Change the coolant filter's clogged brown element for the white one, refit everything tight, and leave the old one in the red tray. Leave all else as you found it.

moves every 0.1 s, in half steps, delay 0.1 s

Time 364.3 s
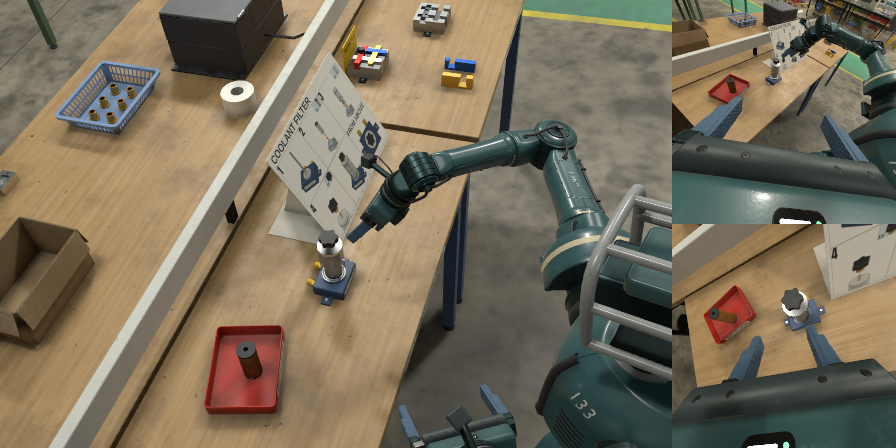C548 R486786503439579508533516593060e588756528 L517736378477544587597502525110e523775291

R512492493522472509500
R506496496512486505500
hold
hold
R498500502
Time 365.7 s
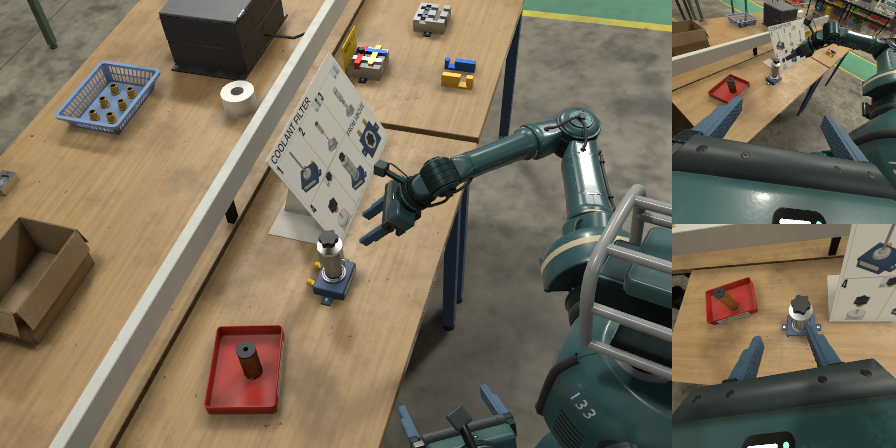C548 R489784501431572507510500599060e596750527 L517737378477544587597502525110e523775291

done
